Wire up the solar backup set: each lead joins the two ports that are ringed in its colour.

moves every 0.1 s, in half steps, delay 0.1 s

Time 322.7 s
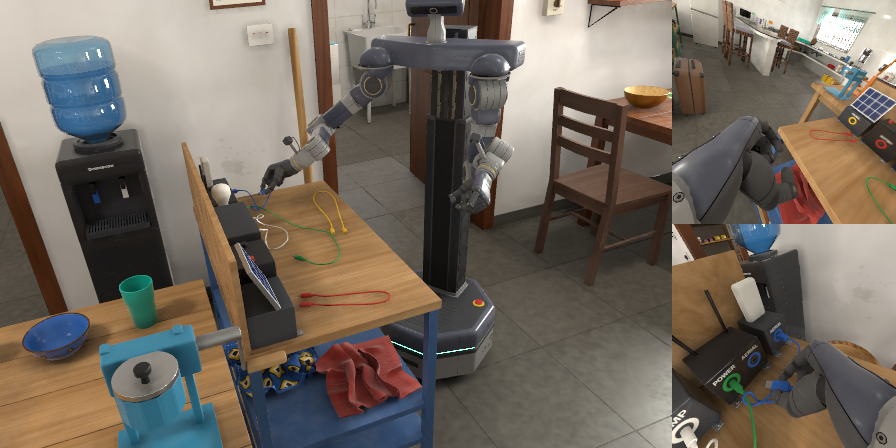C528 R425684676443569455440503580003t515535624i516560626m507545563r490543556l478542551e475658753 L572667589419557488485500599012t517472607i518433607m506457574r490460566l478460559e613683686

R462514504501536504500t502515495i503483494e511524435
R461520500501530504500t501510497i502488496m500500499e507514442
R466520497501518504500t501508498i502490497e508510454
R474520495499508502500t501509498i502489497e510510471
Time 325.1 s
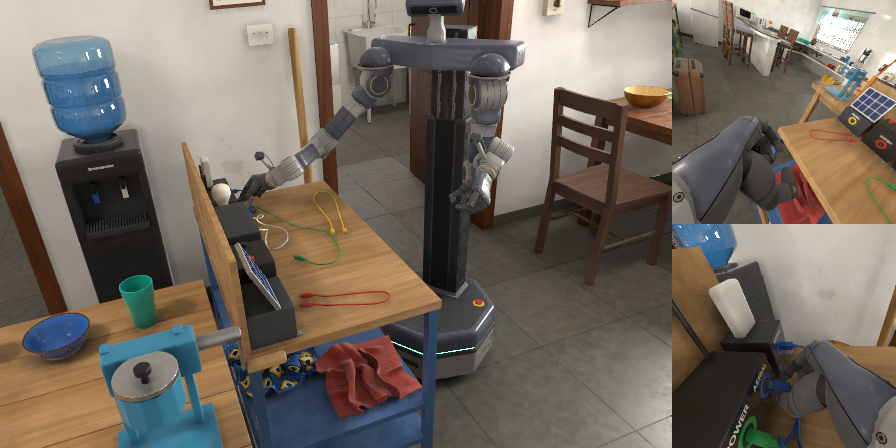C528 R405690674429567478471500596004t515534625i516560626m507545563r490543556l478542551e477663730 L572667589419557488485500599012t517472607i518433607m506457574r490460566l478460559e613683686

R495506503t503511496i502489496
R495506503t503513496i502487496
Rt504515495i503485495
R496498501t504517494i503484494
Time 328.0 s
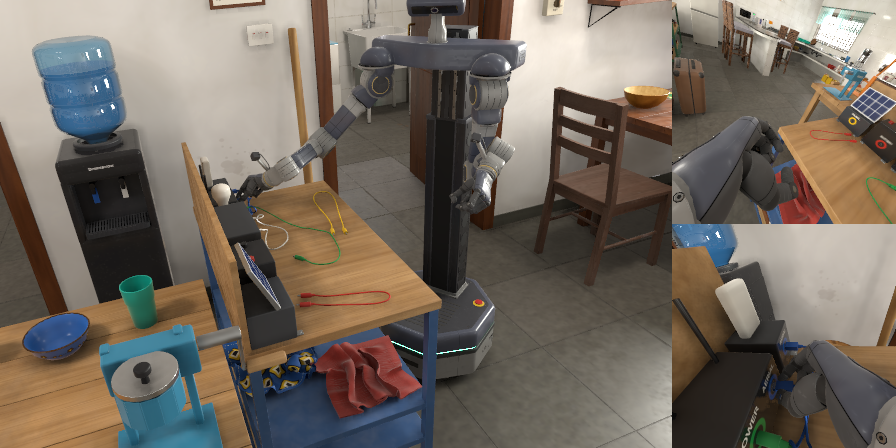C528 R402690673429567479472500596001t510537623i516561626m507545563r490543556l478542551e476661727 L572667589419557488485500599012t517472607i518433607m506457574r490460566l478460559e613683686

R496500501
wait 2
R498500501t503515495i502483494
R501500502t499500500i500499500
Rt500499500i500501500
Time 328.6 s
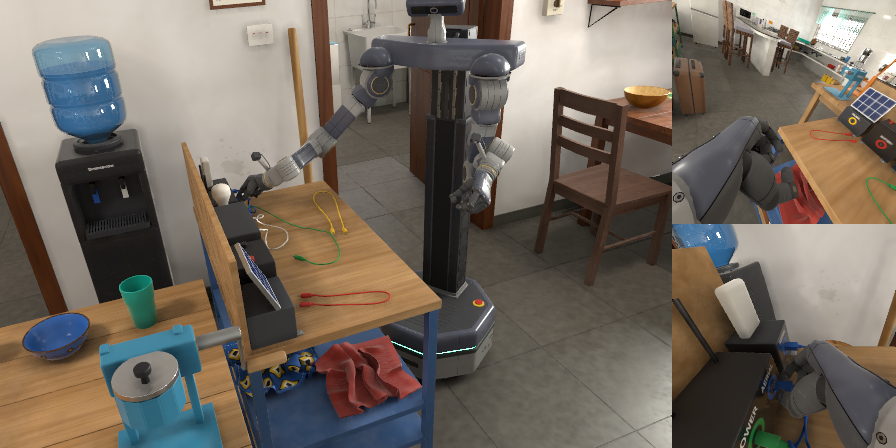C528 R402690673429567478471500596001t510537623i516561626m507545563r490543556l478542551e475661729 L572667589419557488485500599012t517472607i518433607m506457574r490460566l478460559e613683686

R503500503t500498500i500503500
R518502509500494500500t501497500i500503500
R531504514500490500500t505503500i500492498m499498511r500497510l501498508
R531502514500490500500t506511498i502484496m499498509r500498508l501498506
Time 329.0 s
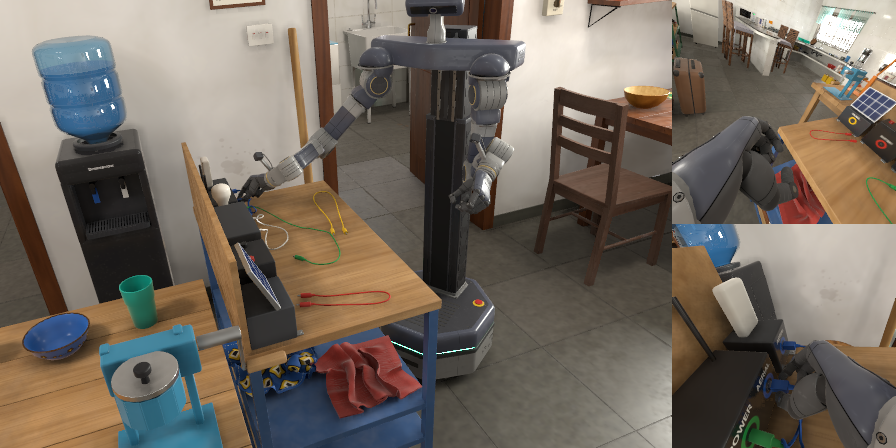C528 R405691674430567476468500595006t510534624i516564626m507545563r490543556l478541551e476662731 L571667589419557488485500599012t517472607i518433607m506457574r490460566l478460559e613683686

R522500510500494500500t506517495i503479493m500500504r500499503l500499503
R514500504t502517494i503484494m500500497r500500497l500500498
R506498502t501515495i502486495r500500497
Ri501487496m500500497r500500497l501501498
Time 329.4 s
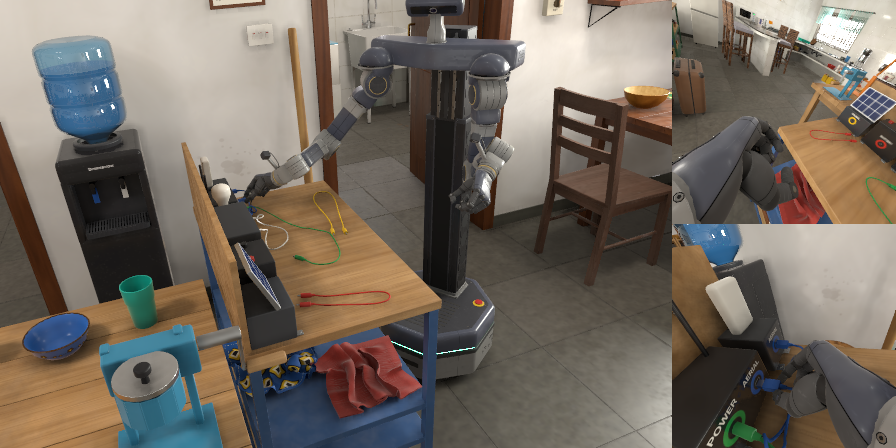C528 R409691676431567474465500594002t514534624i517560626m506543569r490540561l478540555e480666735 L572667589419557488485500599012t517472607i518433607m506457574r490460566l478460559e613683686

Rt501513496m500500497r500501497l501501498
R498498499m500500497l500501498
R494498498
R493498496i502486495m500501498r500501498l500501498
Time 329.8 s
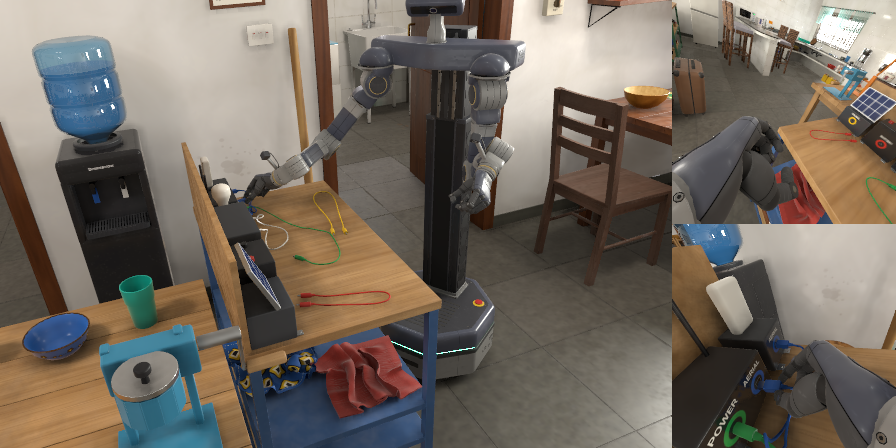C528 R408691675431567474465500594002t512535624i515560626m506543566r490541558l479541553e480665735 L572667589419557488485500599012t517472607i518433607m506457574r490460566l478460559e613683686

R491498496
R487498493t504516495i503483494m500501498
R486498490t506518494i504481493r499501499
R486498490t508520493i504478491m500501499
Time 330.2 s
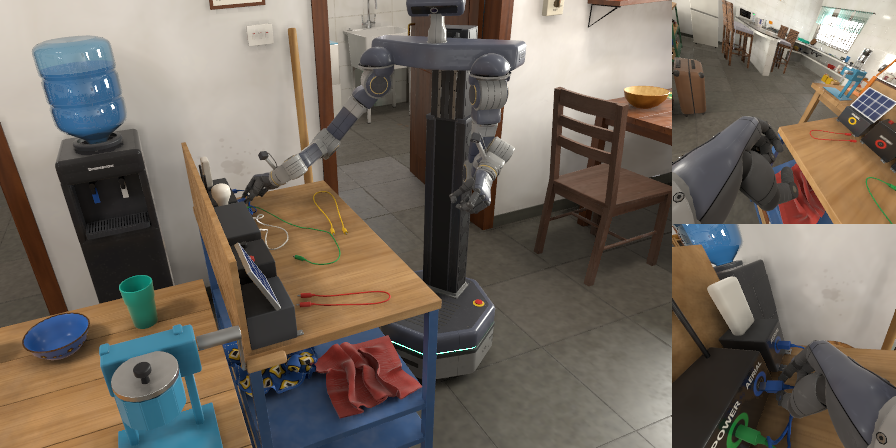C528 R407691675431567475466500594001t508536623i515560626m506544564r490542556l478542551e479665734 L572667589419557488485500599012t517472607i518433607m506457574r490460566l478460559e613683686

R484498490t509522492i504475489
R485498488499496502500t511523491i504472487
R483500487t511524490i505471486
R483500485
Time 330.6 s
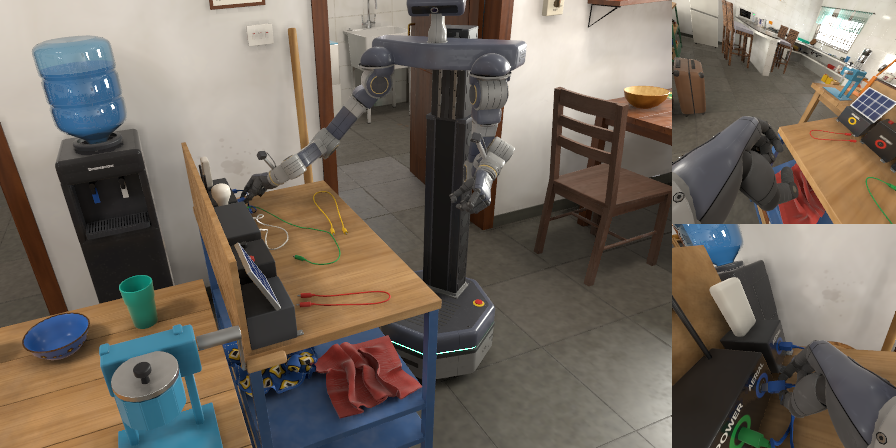C528 R406690675431567475466500594000t506538622i515561626m506545563r490542556l478542551e478664733 L572667589419557488485500599012t517472607i518433607m506457574r490460566l478460559e613683686

hold
R495502488
R503504490
R508504494
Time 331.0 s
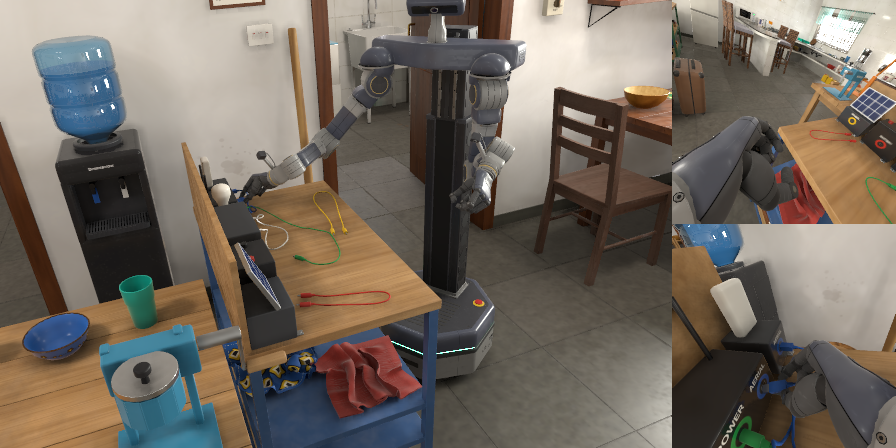C528 R406690675430567475466500594000t504540621i516561626m506545563r490542556l478542551e478664733 L572667589419557488485500599012t517472607i518433607m506457574r490460566l478460559e613683686

R509500498
hold
hold
R502498501
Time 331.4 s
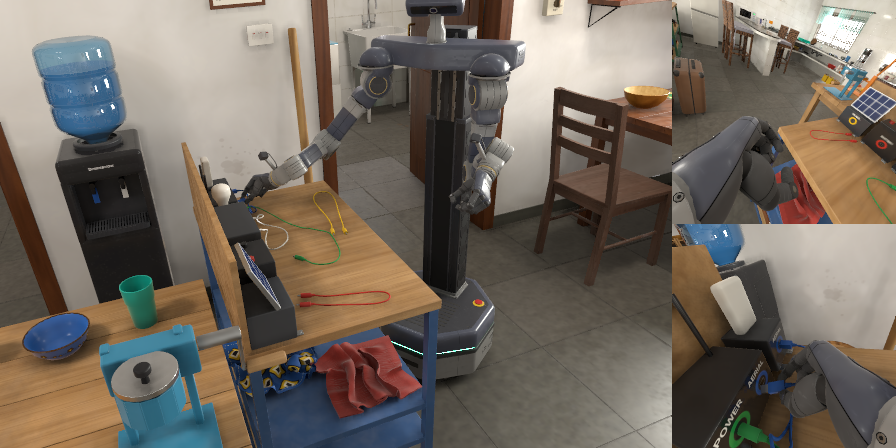C528 R407691675430567474465500594000t505539622i517560626m506545563r490542556l478542551e479665734 L572667589419557488485500599012t517472607i518433607m506457574r490460566l478460559e613683686

Re494494500
Rt510516495i503479492
Rt509508498i501486495m500500499r500501499l500500499
Rt509510497i500485495
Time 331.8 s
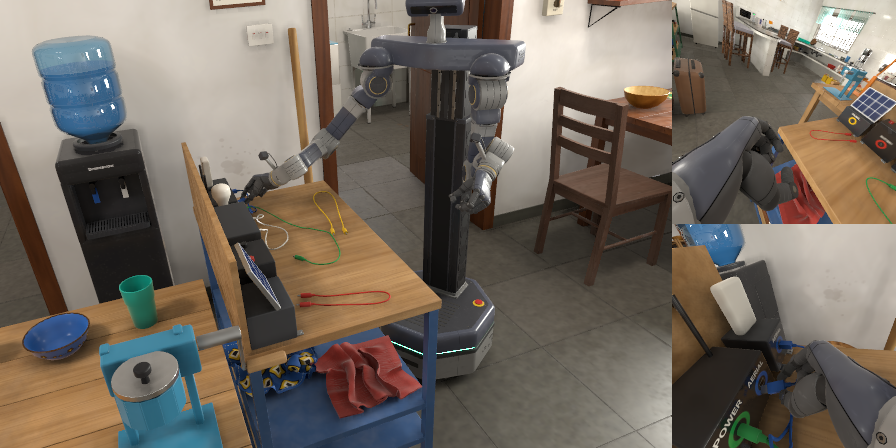C528 R407691675430567474464500593000t506539622i519560626m506545563r490543556l478542551e479664734 L572667589419557488485500599012t517472607i518433607m506457574r490460566l478460559e613682686

Rt508513496i499484494r500501500
Rt507512497i501488496
hold
R503498503
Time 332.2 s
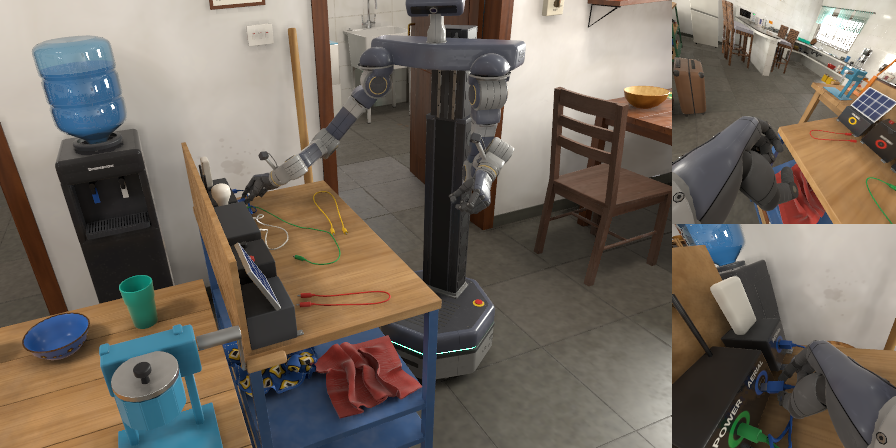C528 R407691675430567474464500593001t507536623i516560626m506545562r490543556l478542550e479664735 L572667589419557488485500599012t517472607i518433607m506457574r490460566l478460559e613682686

R517498507500502500500t506515495i502484495m500500501l500500501
R534500513500506500500t505513496i501487496
R547498518500508500500t504513496
R553498520500506500500e540532504
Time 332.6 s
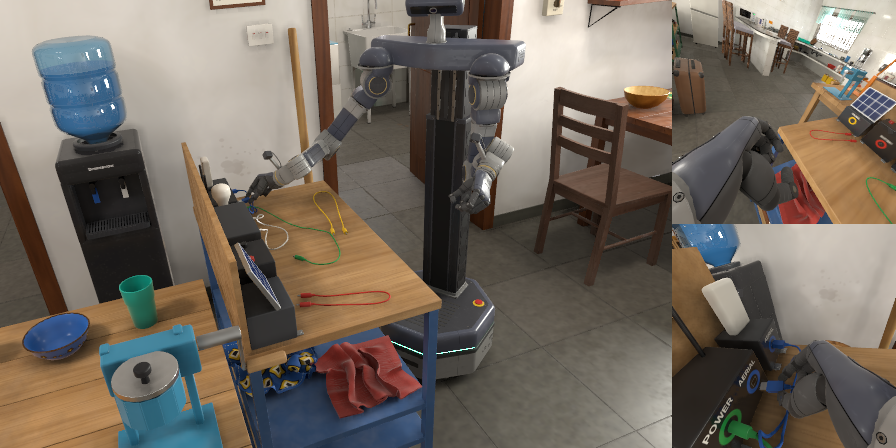C528 R412691677430567475467500594002t508536623i516560626m507545563r490544556l478542551e480666735 L571667589419557488485500599012t517472607i518433607m506457574r490460566l478460559e613682686

R555500521500506500500t504514496i502485495e558542499
R553504520500508500500t505517494i503483493e562540493
R547516518499510502500t504513496i502487496l501500500e558532492
R541528519499510502500e553528495
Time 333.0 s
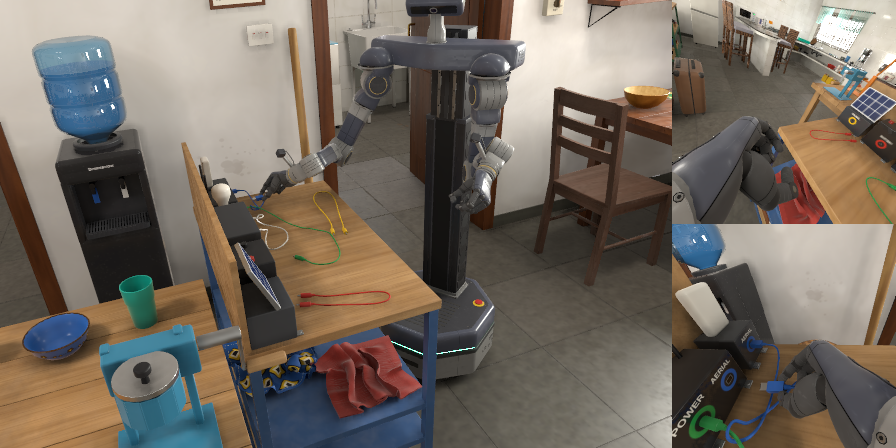C528 R423692681429567479472500596001t507536623i516560626m507545563r490544556l478542551e492674736 L572667589419557488485500599012t517472607i518433607m506457574r490460566l478460559e613683686

R528530518500508500500e545520495
R519528513500508500500
R510526509
R503520503
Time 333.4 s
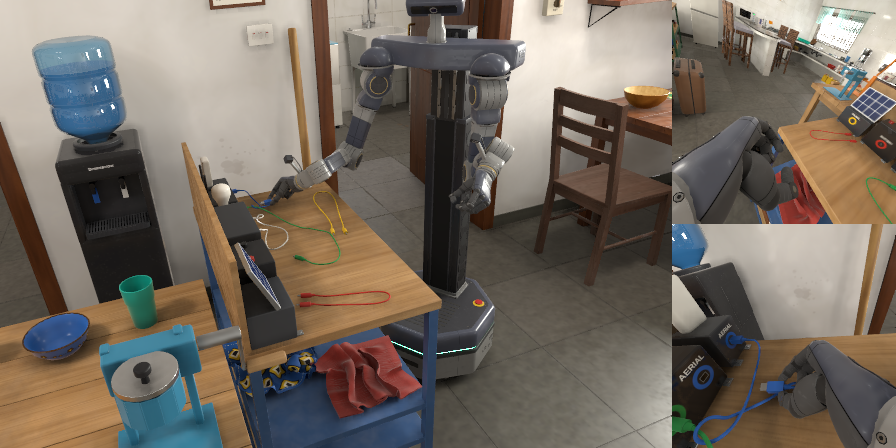C528 R428698684427567483478500598001t507536623i516560626m507545563r490544556l478542551e501678735 L572667589419557488485500599012t517472607i518433607m506457574r490460566l478460559e613682686

R500512500
R500508500t503509497i502491497
Rt500502499i500497499
Rt499499500i499500500
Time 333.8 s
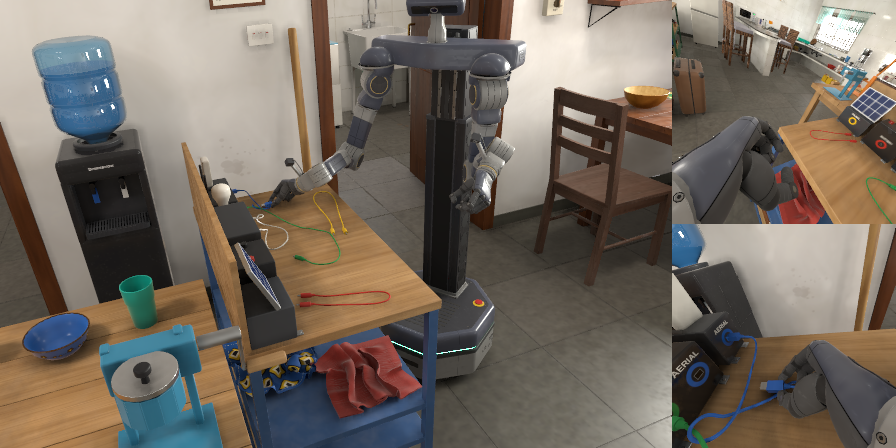C528 R429700684427566483478500598001t508537623i516561626m507545563r490544556l478542551e502679735 L572667589419557488485500599012t517472607i518433607m506457574r490460566l478460559e613682686

Rt498497500i499501499
Rt498495500i500502499
Rt498494500i500503499
Rt502488502i500506500m500501503r500500503l500499501
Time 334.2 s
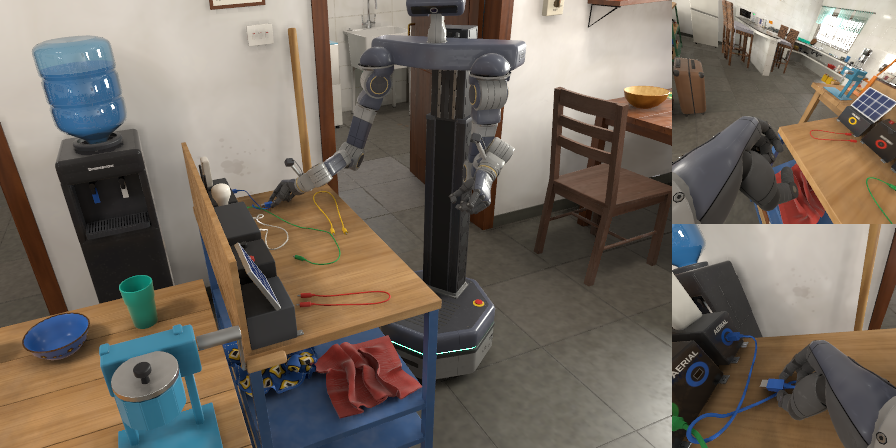C528 R429700684427566483478500598004t509536622i515564626m507545563r490544556l478542551e502679735 L572667589419557488485500599012t517472607i518433607m506457574r490460566l478460559e613682686

Rt505487503i500504500m500498507r500498506l501498505
Rt506486503i500502500m500498508r500497507l500498504
Rt505490501i500499500m500499505r500499504l500500504
Rm500501503r500500502l500499504
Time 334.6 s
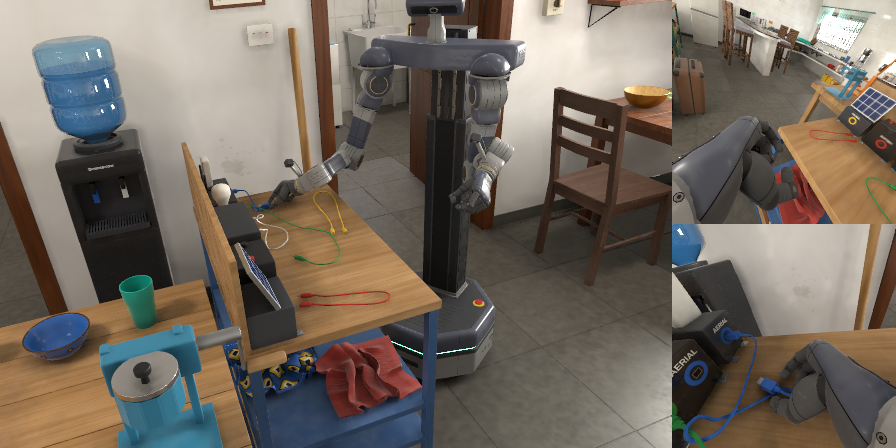C528 R428701684427567483478500598018t515523625i515569626m507543570r490541562l478540555e502679735 L572667589419557488485500599012t517472607i518433607m506457574r490460566l478460559e613683686

Rt501502500m500500502r500500502l501499504
R501498502t499505500m500500502
Rt498506500m500500502
Rr500499501
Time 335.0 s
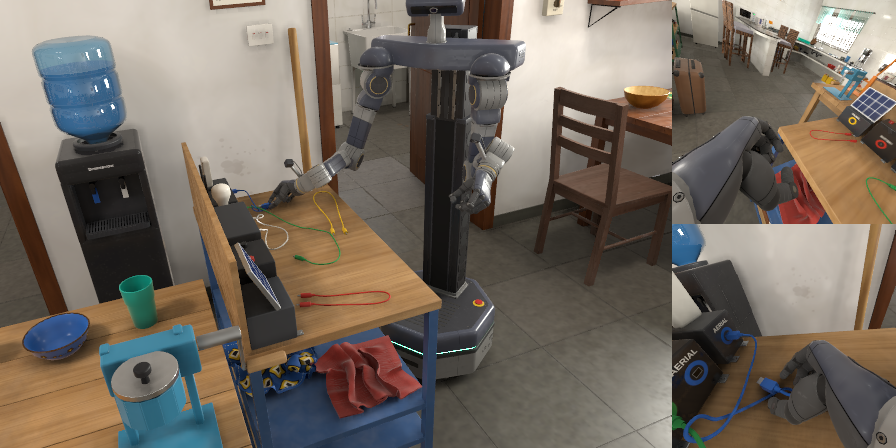C528 R428701684427567483478500598018t516523625i515568626m507544572r490541565l479539559e502679735 L572667589419557488485500599012t517472607i518433607m506457574r490460566l478460559e613682686

Rm500500502
Rr500499501
R500498500501502498500
R494492498502512492500
R489488495502522486500
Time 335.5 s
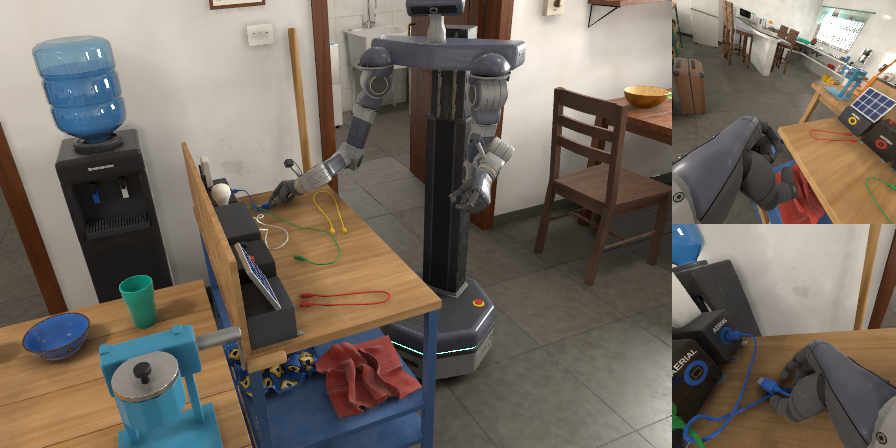C528 R428701684428567484479500598015t515526625i515568626m507544574r490540566l479539559e502679735 L572667589419557488485500599012t517472607i518433607m506457574r490460566l478460559e613682686

R488490491500526484500e460480446
R488494491501526482500e474482441
R492500492502520484500e482484450
R495502495501514490500e491486463
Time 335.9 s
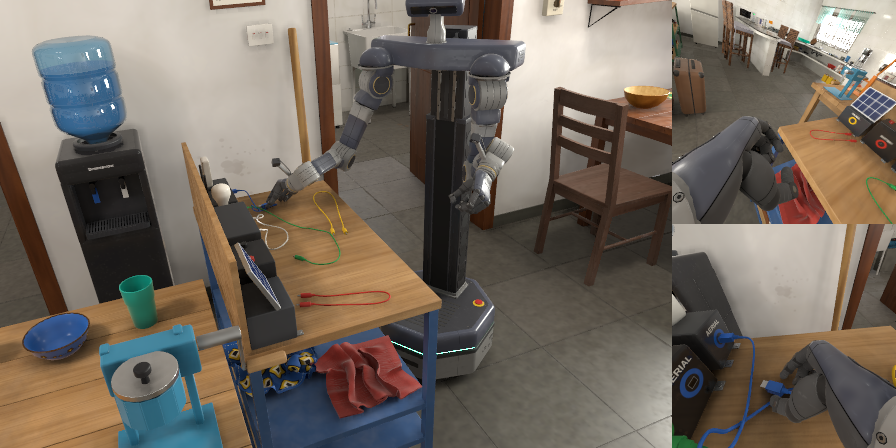C528 R426700683435576498497501600015t515526625i515568626m507544575r490540566l479539559e494674724 L571667589419557488485500599012t517472607i518433607m506457574r490460566l478460559e613683686

R498502499499508496500
hold
R501500502500500500500
hold
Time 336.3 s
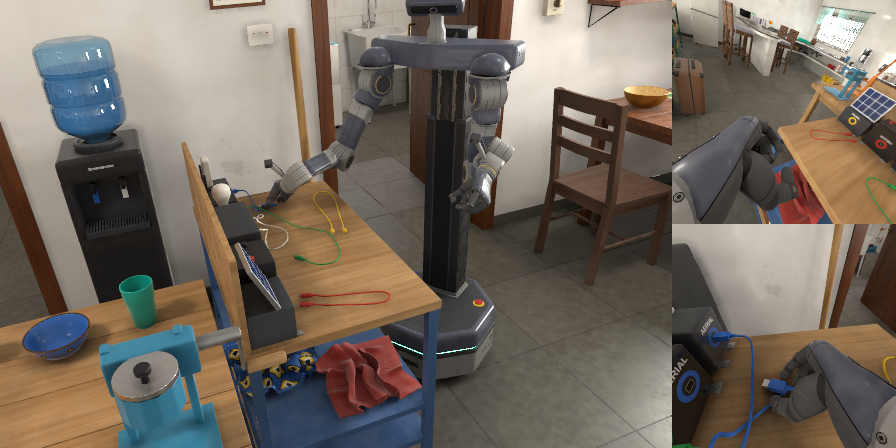C528 R425700683438579502504500600015t515526625i515568626m507544575r490540566l479539559e493673720 L572667589419557488485500599012t517472607i518433607m506457574r490460566l478460559e613682686

hold
Rt500502500i500498500
Rt500506500i500494500
Rt500506500e503502495
R499498502t500506500i500494500
Rt500506500i501493500
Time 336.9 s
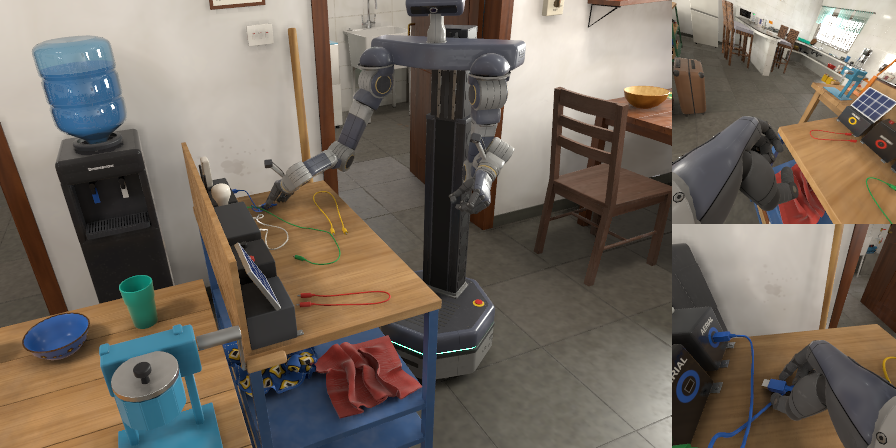C528 R425700683438579502504500600008t515530625i515564626m507544575r490540566l479539559e493673719 L572667589419557488485500599012t517472607i518433607m506457574r490460566l478460559e613682686

Rt500506500i501494500
Rt500505498i501494498
Rt501514495i502486495m500500497r500501498l500501499
Rt502521493i503479492r500500497l501500497
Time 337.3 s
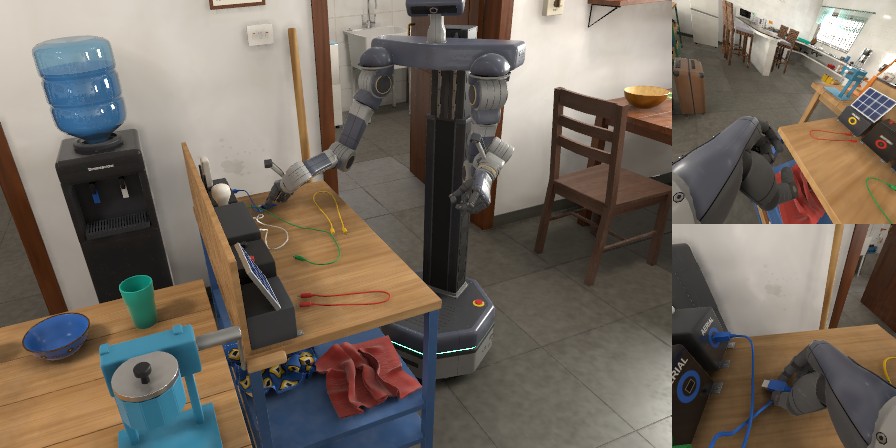C528 R425700683438579502504500600004t515533625i516560626m507544575r490540566l479539559e493673719 L572667589419557488485500599012t517472607i518433607m506457574r490460566l478460559e613682686

Rt502523493i503478492m500500497
Ri504478492m500500497r500500497l501501497
Rt502522492m500500497r500500497l501501497
Rm500500497
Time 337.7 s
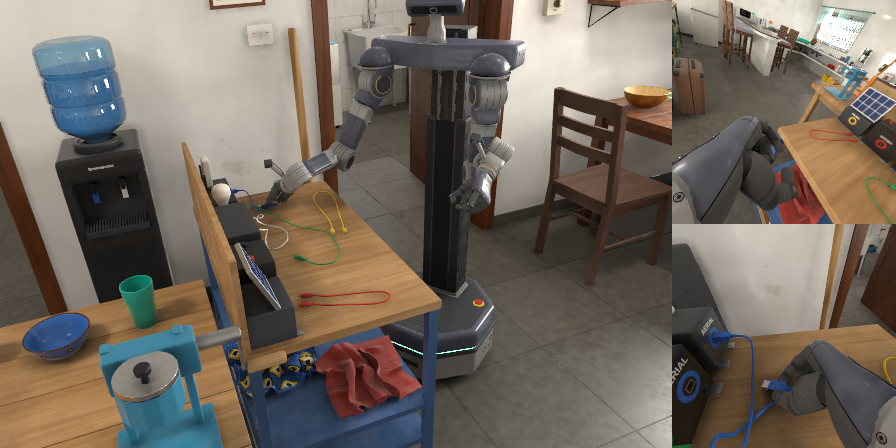C528 R425700683438579502504500600002t515534625i515559626m507544571r490540563l479539556e493673719 L572667589419557488485500599012t517472607i518433607m506457574r490460566l478460559e613682686

Rm500500497r500500497l500500498
hold
R503490503499496502500m500500497r500501497l500500498e509506498
R503476503499492504500e518512503
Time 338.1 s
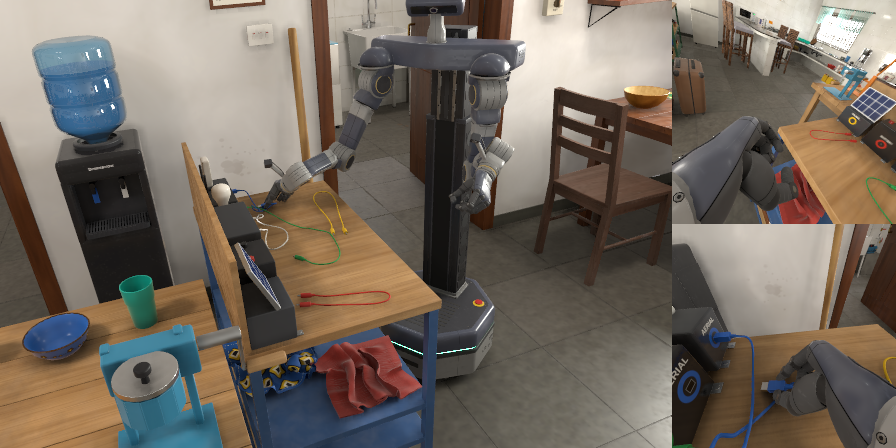C528 R425700683438579502504500600002t514535625i519559627m507544567r490540559l479540553e493673719 L572667589419557488485500599012t517472607i518433607m506457574r490460566l478460559e613682686

R503458503500484508500m500500497l500501498e523514508
R501440502499478512500e524514519
R488446499498472514500m500501498r500501499
R470468490498470516500
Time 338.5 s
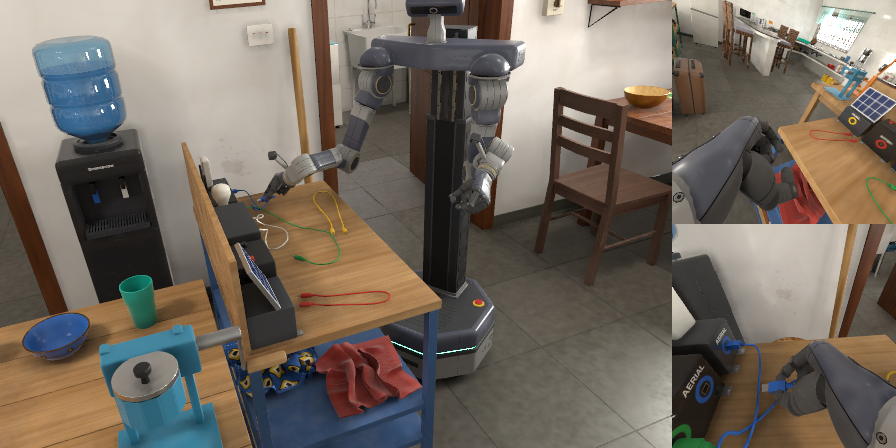C528 R425691683434575494492501600001t511535624i519559627m507544564r490541557l478541551e498676722 L572667589419557488485500599012t517472607i518433607m506457574r490460566l478460559e613683686

R457490484498474514500
R451504481499478512500r499501499l500501500
R457512483500486508500
R468514488499494504500
